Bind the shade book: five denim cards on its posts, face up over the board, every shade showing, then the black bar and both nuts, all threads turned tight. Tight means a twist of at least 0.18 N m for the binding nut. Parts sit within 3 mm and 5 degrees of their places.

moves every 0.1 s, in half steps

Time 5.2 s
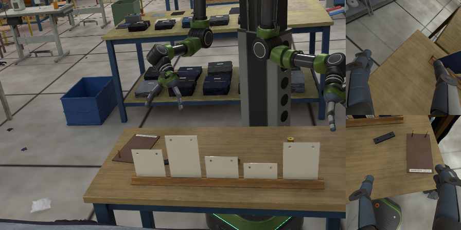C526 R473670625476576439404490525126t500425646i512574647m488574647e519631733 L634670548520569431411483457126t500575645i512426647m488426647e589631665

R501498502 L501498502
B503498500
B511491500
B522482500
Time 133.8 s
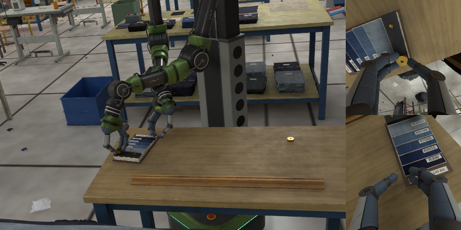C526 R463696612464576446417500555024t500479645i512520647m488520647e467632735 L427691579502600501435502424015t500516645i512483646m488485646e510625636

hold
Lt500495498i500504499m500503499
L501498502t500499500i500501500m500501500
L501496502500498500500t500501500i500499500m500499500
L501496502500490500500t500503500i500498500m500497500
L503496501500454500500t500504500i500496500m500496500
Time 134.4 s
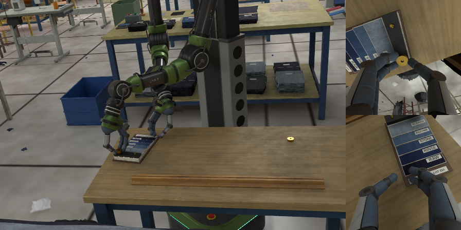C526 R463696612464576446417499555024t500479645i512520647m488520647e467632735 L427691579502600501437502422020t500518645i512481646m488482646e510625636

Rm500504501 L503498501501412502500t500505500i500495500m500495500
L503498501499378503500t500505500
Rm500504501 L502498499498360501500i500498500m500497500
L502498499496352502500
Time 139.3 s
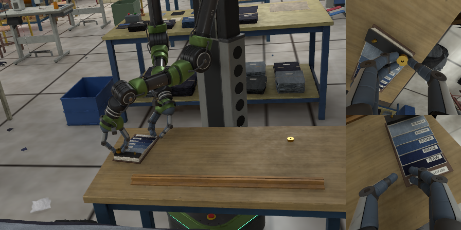C526 R463696612464576446417500555024t500479645i512520647m488520646e467632735 L427691579503600499401503487017t500517644i512482646m488484646e511625633

L502498504502638499500
L502498504503646501500
L502498504503650501500t500494498
L501498502503652501500t500493498i500506498
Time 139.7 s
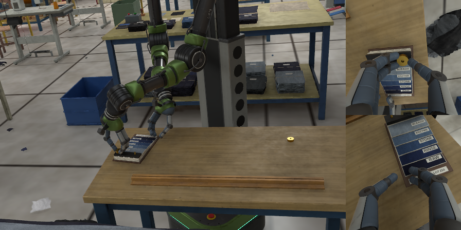C526 R463696612464576446417500555024t500479645i512520647m488520646e467632735 L427691579503600497419504558017t500518644i512483646m488485646e505621625

L501496502503652501500t500492498i500507498m500504499
L501496502503652501500t500491497i500508498m500505498
L501496502504652498500
L503496501504652498500
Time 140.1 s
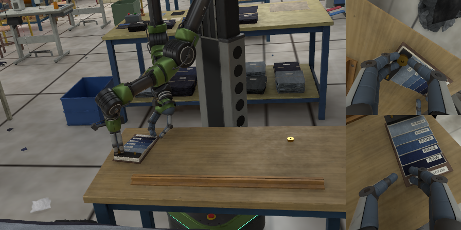C526 R463696612464576446417500555024t500479645i512520647m488520646e467632735 L427691579500600496477504597016t500517644i512483646m488485646e494612617

L503496501503650496500
L503496501501650497500
L503496501501652497500
L503496501501652497500
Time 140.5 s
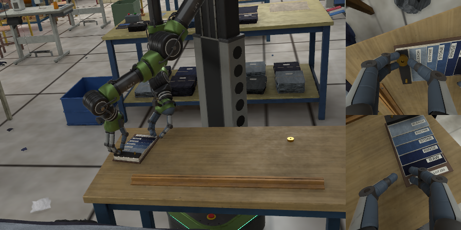C526 R463696612464576446417500555025t500479645i512520647m488520646e467632735 L427691579498600497554504584016t500517644i512484646m488485646e483602614

Rm500504503 L502496499499652498500
L502496499499652498500
L501496497498652496500
Rm500504502 L501496497496652497500
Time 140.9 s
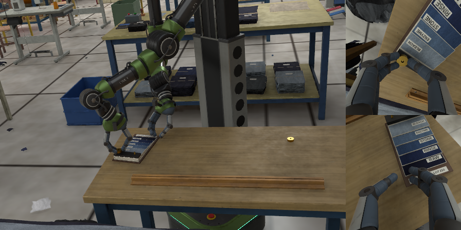C526 R463696612464576446417500555024t500479645i512520647m488520647e467632735 L427691579496600501600504509016t500517644i512484646m488485646e481603619

L500496496496652497500
L501496497497652499500
L501496497497652499500
L501496497497652499500
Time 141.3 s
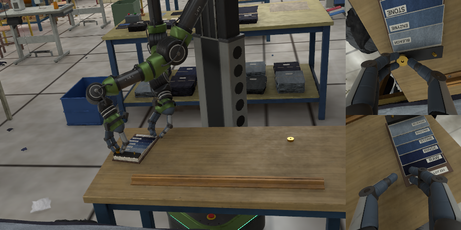C526 R463696612464576446417500555024t500479645i512520647m488520647e467632735 L427691579497600503575504434016t500517644i512484646m488485646e490614628

L501498497497652499500
Rm500504501 L499498498497652499500
L500498500497652499500
L500498500497650499500
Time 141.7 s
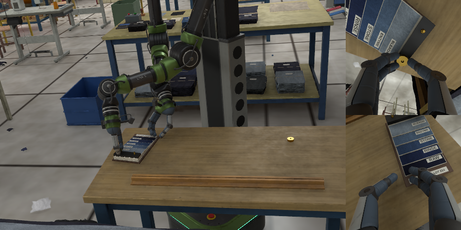C526 R463696612464576446417500555024t500479645i512520647m488520647e467632735 L427691579500600504503504400016t500517644i512484646m488485646e502622634

L500498500498648501500
L500498500496620502500
L500496500496576502500
hold
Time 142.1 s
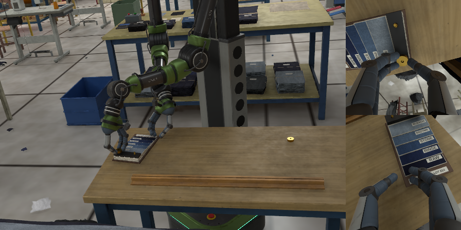C526 R463696612464576446417500555024t500479645i512520647m488520646e467632735 L427691579502600502439503420016t500517644i512484646m488485646e510625636

hold
L500498500501504502500t500495498i500505498m500503499
hold
hold
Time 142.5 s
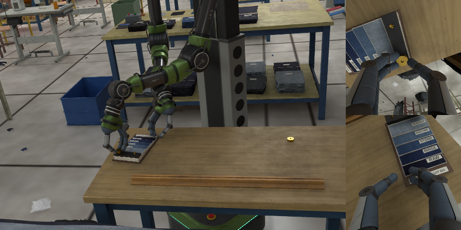C526 R463696612464576446417500555024t500479645i512520647m488520646e467632735 L426691579502600501435502424016t500517644i512483647m488484646e510626636

Lt500495499
Lt500498499i500503499m500502499
Lt500501500i500500501m500499500
L502496499500498500500t500502500i500498500m500498500
L502496499500490500500t500503500i500497500m500497500
L503498501500454500500t500504500i500496499m500496500
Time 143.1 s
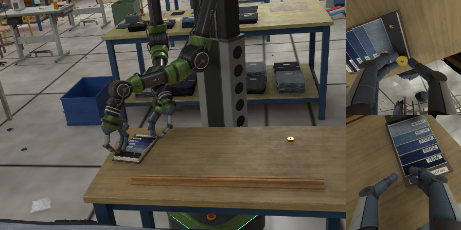C526 R463696612464576446417500555024t500479645i512520647m488520646e467632735 L426691579501600501435502424020t500518645i512481647m488482646e510626636

Rm500504502 L503498501500412500500t500503500
L503500501500378500500i500497500
L502498499498360501500t500502500m500498500
L502498499496352502500
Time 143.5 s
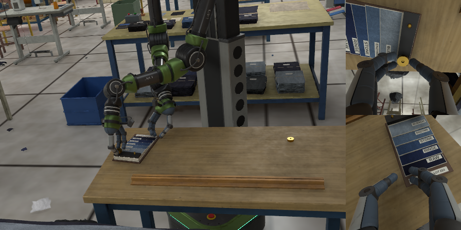C526 R463696612464576446417500555025t500479645i512520647m488520646e467632735 L427691579501600504484504401027t500522645i512477647m488479646e505623635

L502496499496348500500t500502501
L502496499496348500500
L503496501497348499500
L503496501497348499500
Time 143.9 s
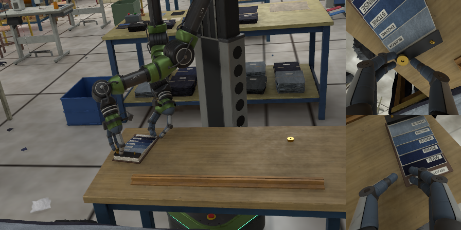C526 R463696612464576446417500555024t500479645i512520647m488520646e467632735 L427691579498600502561503420029t500524645i512477647m488478646e493616630

L505496502499348498500
L505496502500348500500m500499501
L505496502500348500500
L504496503500350500500
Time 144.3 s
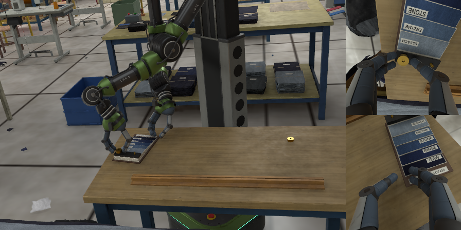C526 R463696612464576446417500555024t500479645i512520647m488520646e467632735 L427691579496600500599504490030t500524646i512477647m488477647e483606622

L504496503502350499500
L504496503502350499500
L504498503502348499500
L502498504502348499500
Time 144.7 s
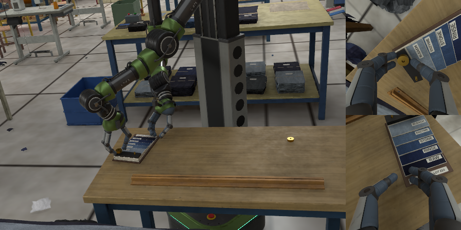C526 R463696612464576446417500555024t500479645i512520647m488520646e467632735 L427691579497600497576504565030t500524646i512477647m488477647e481601614

L502498504500348500500
L502498504501348502500
L500498504501348502500
L500498504502348504500
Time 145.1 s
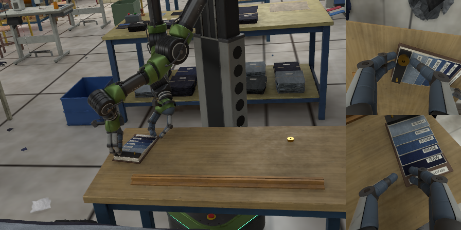C526 R463696612464576446417500555024t500479645i512520647m488520646e467632735 L427691579500600495504505600030t500524646i512477647m488477647e491609615

L500498504502348504500
L499498503501348502500
L499498503501348502500
L499498503501348502500
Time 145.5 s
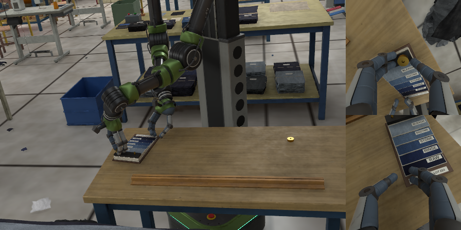C526 R463696612464576446417499555025t500479645i512520647m488520647e467632735 L426691579503600497430504571030t500524646i512477647m488477647e502619623

L501500502500350504500
L500498500500352504500
L498498501498356505500
L496496500498390505500
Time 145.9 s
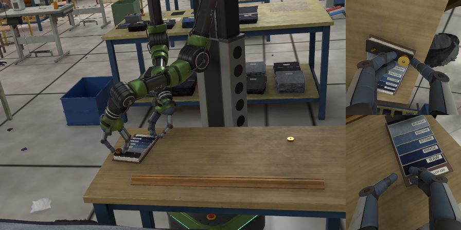C526 R463696612464576446417500555025t500479645i512520647m488520647e467632735 L427691579504600500400504499030t500524646i512477647m488477647e510625631

L496498500497432504500
hold
hold
hold
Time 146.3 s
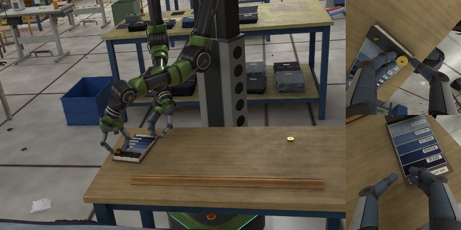C526 R463696612464576446417500555024t500479645i512520647m488520647e467632735 L426691579503600500404503471030t500524646i512477647m488477647e511626634

L501498502
hold
Lt500497500i500503500m500503500
Lt500495500i500505500m500506500
L499500503t500495500i500505500
